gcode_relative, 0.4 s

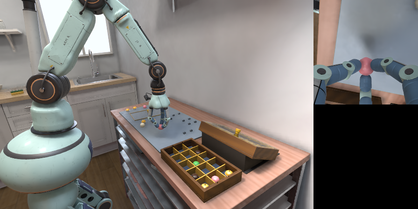R 376 -146 79, -1 1 -100, 96 -27 -1, 17, tips 0 -16 146, 15 8 146, -14 8 147. Base. Camera 28 -789 425, 44 84 -32, 87 -48 -8

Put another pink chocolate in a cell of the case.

G91 G1 X12.7 Y-92.7 Z0.6 A0.2 B0.3 C4.9 S2.0
